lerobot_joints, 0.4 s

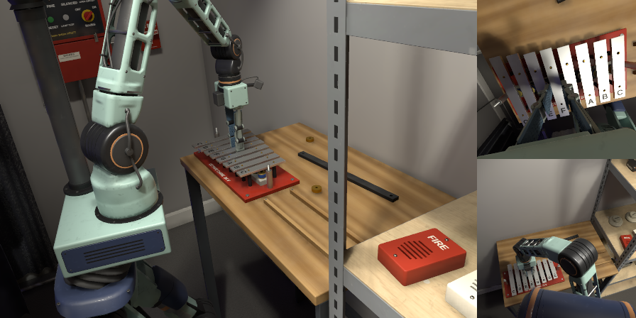R joints -29 19 15 116 -7 46 35, 346 276 79, 0 0 -100, 21 -98 0, 24. Torso joints 336. Base. Camera 109 -840 577, 19 88 -44, 96 -25 -10
{"j1.pos": -28.6, "j2.pos": 19.3, "j3.pos": 14.5, "j4.pos": 115.9, "j5.pos": -6.6, "j6.pos": 45.9, "j7.pos": 34.8, "grip.pos": 17, "t1.pos": 336.3, "forward.pos": 0.0, "left.pos": 0.0, "turn_left.pos": 0.0}

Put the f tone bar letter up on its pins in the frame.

{"j1.pos": -28.2, "j2.pos": 19.0, "j3.pos": 14.7, "j4.pos": 116.3, "j5.pos": -6.2, "j6.pos": 45.3, "j7.pos": 34.4, "grip.pos": 28, "t1.pos": 336.3, "forward.pos": 0.0, "left.pos": 0.0, "turn_left.pos": 0.0}
